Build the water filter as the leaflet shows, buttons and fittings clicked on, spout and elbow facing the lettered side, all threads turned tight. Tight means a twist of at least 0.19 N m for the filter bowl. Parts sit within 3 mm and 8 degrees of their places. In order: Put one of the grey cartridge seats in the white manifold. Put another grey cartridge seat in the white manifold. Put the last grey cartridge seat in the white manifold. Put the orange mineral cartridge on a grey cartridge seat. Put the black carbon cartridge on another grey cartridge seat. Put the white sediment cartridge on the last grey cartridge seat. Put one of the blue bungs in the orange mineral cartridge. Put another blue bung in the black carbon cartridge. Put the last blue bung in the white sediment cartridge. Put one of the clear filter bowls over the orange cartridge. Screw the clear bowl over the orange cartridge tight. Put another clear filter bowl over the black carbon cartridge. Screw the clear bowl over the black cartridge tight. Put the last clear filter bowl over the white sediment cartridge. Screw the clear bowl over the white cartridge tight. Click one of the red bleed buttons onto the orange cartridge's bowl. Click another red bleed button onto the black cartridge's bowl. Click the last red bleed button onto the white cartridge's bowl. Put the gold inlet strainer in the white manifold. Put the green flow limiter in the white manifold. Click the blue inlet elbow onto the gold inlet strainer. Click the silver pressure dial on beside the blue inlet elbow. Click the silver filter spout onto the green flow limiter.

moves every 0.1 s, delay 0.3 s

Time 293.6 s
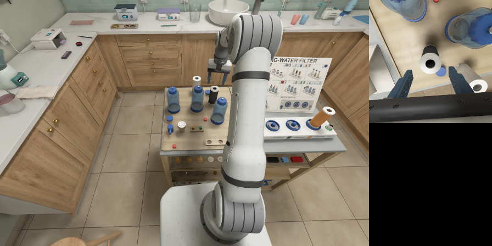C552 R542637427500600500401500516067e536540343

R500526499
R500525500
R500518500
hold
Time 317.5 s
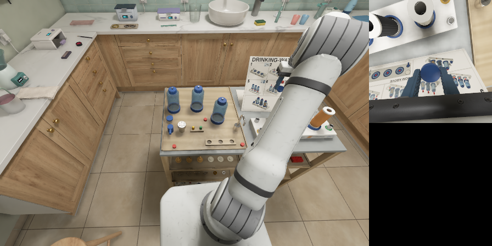C552 R617625402500600500401500516036e569536328

R553500472
R552500472
R551500473
R548500475
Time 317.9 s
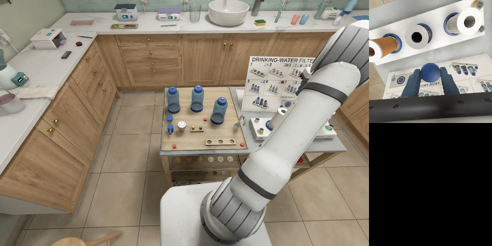C552 R641625389500600500401500516036e580540324

R537502481
R525503487
R512502494
hold
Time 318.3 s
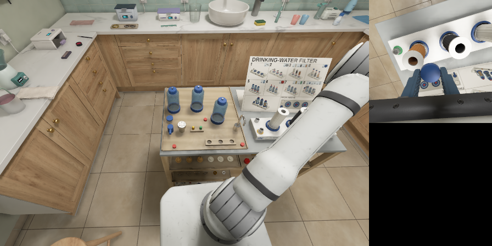C552 R661625378500600500401500516036e591546321

hold
R499499500501500500500
hold
hold
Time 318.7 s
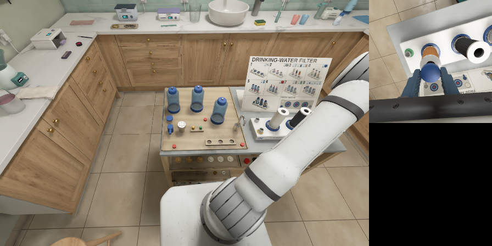C552 R668626374500600500401500516036e595549320

hold
R500507500
R501513500
R501516500
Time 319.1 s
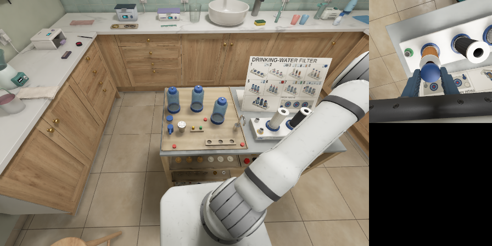C552 R668626374500600500401500516036e595549320

R500513500
R499511499
R500510500
R501507500
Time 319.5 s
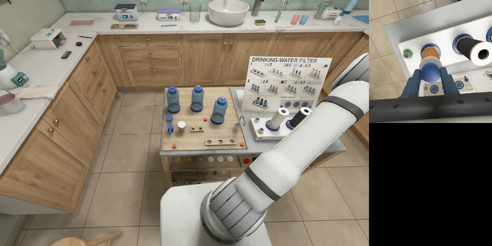C552 R668631374500600500401500516036e595550320

hold
hold
R500501500
R500500500500500500511
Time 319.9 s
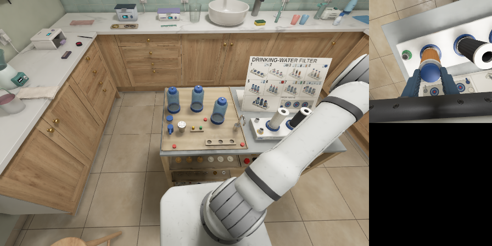C552 R668634374500600500401500516036e596551321

hold
hold
hold
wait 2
R500489500
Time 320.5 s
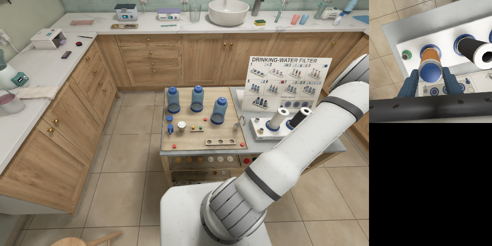C552 R668634374500600500401500516047e596551321

R497480500500500500507
R483478501
R465485502
R451492504
R445497504
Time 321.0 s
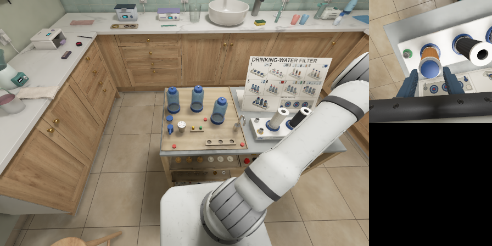C552 R668630374500600501401500516047e595550320

R443500504
R443500504
R442499504
R442499505
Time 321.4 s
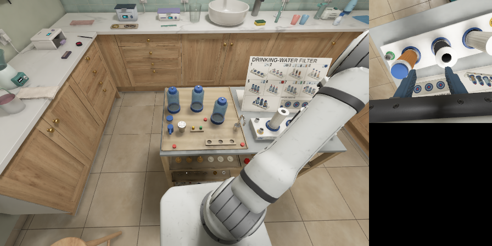C552 R648627376500600501401500516054e584538318

R443500505
R443500504
R443500504
R442499504
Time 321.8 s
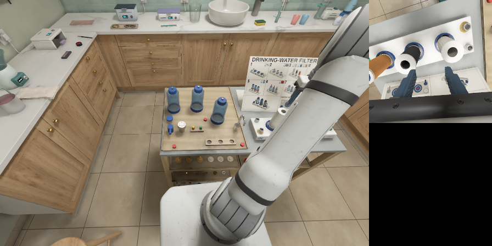C552 R624626378500600501401500516054e570528315

R443499505
R443500504
R443500504
R442500504
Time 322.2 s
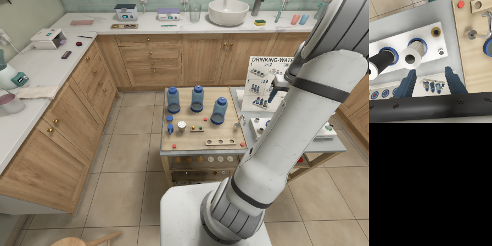C552 R601626380500600501401500516054e558522312

R442499505499500500500
R443500504
R443500504
R443500504
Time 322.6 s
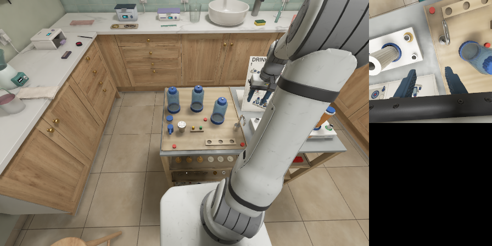C552 R578626382501600501401500516054e548519309

R443502504
R443504505
R443508505
R444511505
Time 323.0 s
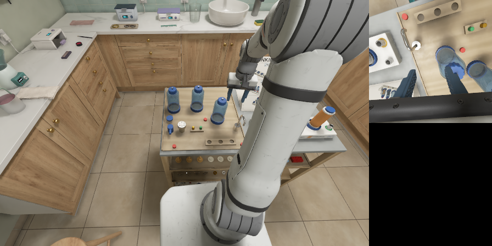C552 R555626384501600500401501516054e539517307

R445516504
R446519504
R447523504
R449525504
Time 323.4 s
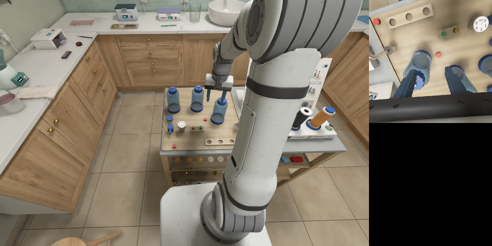C552 R535629386501600500401501516054e532517309

R450527504
R450527504
R449528505
R450527505
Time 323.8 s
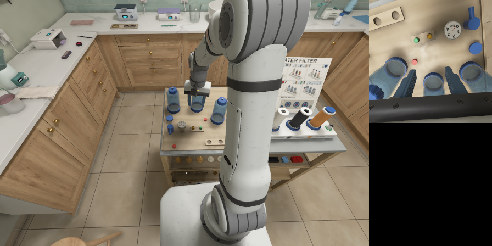C552 R511639387501600500401501516054e524521316

R452527504
R456525504
R467522502
R480517501
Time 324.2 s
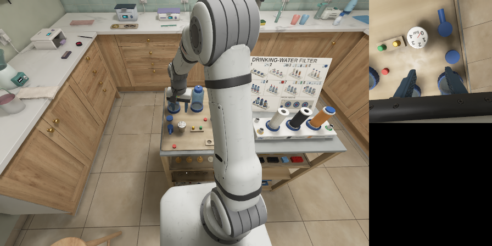C552 R490650389501600500401501516054e514527324

R492509501
hold
R500500500
hold
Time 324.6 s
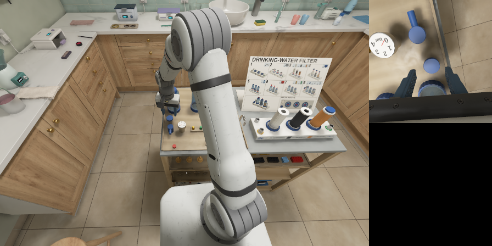C552 R479658390501600500401501516054e505533330

hold
R500509500
R500518501
R500523501
R500520501
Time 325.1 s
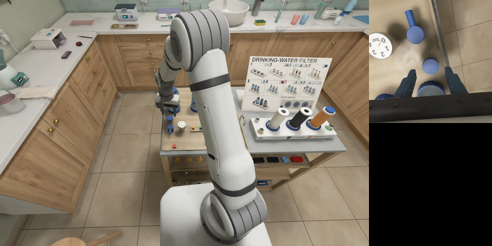C552 R478659390500600500401500516054e505534331

R501512500
hold
hold
R500500499500500500475
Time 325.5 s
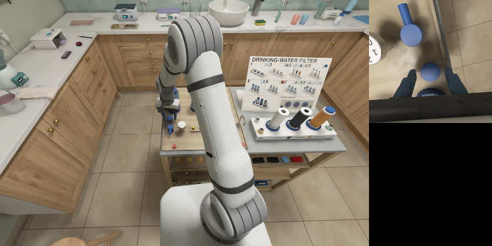C552 R478668391500600500401500516054e503538335

hold
hold
hold
hold
hold
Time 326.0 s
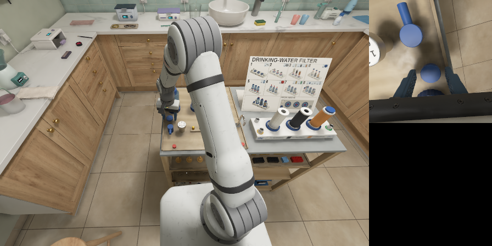C552 R478668390500600500401500516051e503538335

hold
R500499500500500500491
hold
hold
R500500500
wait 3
R500490500
R502478500
R510467499
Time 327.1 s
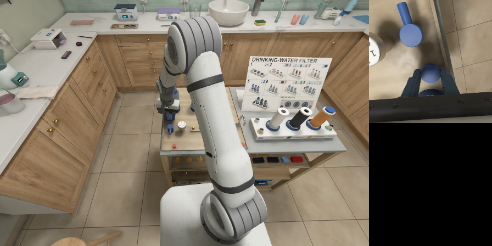C552 R478668391500600500401500516036e503538335

R520463497
R534465496
R544469495
R551473495
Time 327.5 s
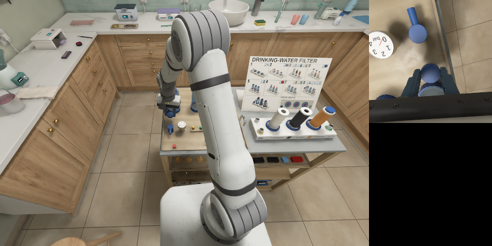C552 R480661391500600500401500516036e505534332

R551474495
R551474495
R551474495
R551474495
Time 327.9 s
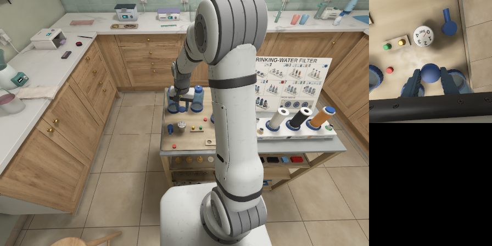C552 R499646388500600500401500516036e516526323

R551474495
R551475495
R553477495500500500500
R554481495
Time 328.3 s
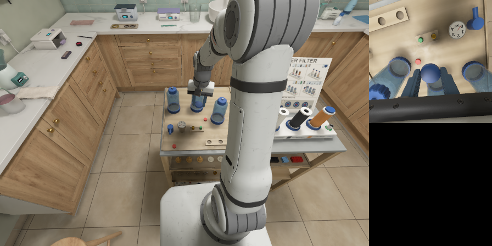C552 R519636386500600500401500516036e526520315

R555484495
R555488495
R556491495
R557495495
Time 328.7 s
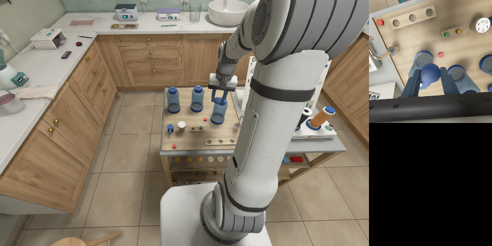C552 R540627384499600500401499516036e533517307

R557498495
R557500495
R557501495
R558501495
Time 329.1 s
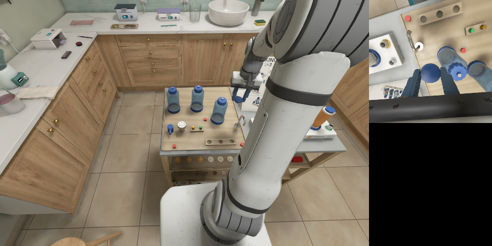C552 R563624382499600500401499516036e540516305

R558501495
R557501495
R557501495
R557501494
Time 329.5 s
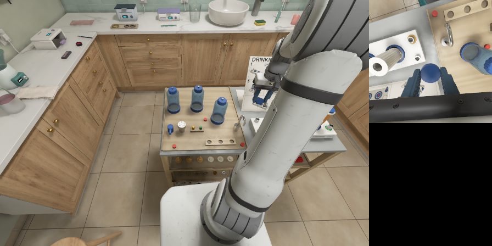C552 R586624379499600500401499516036e548518307

R557501494
R557501495
R556501495
R555501495
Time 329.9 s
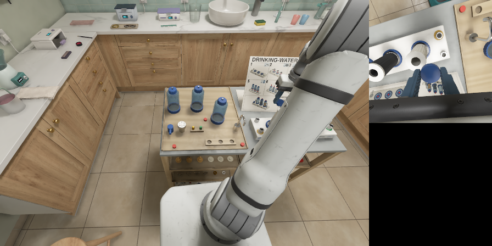C552 R609625377499600500401499516036e559522310

R550501495
R539502496
R525504497
R512503499
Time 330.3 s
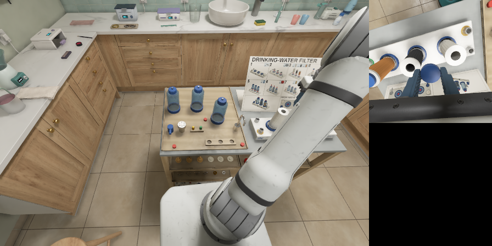C552 R632625374499600500401499516036e571528314

hold
hold
hold
hold
